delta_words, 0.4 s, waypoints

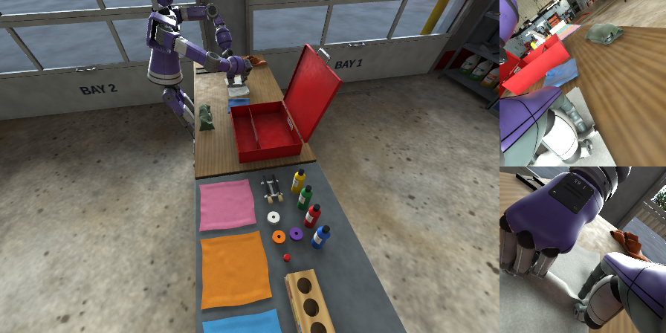R -67 860 1597, 0 100 2, -17 -2 98, 1, tips 16 35 122, 17 58 122, 7 44 70, -10 40 62. L -173 860 1580, 0 100 -3, -18 3 98, 5, tips 15 -33 122, 16 -61 122, 7 -44 70, -10 -40 62. Base. Camera 1734, -1 76 64, 100 2 0

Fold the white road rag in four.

R down 3 tipaway 0 open 15t499489502i498512503m499500501r500500504 L down 2 near 1 tipaway 0 open 13t500509502i499491503m500499503r500500504 B500500500
